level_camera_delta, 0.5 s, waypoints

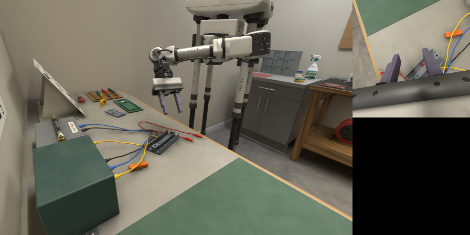R -5 223 579, 27 75 -61, -91 -1 -42, 46. Base. Camera 372, 1 40 92, 100 -3 0

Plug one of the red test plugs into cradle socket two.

R579547584504439501500 B500500500
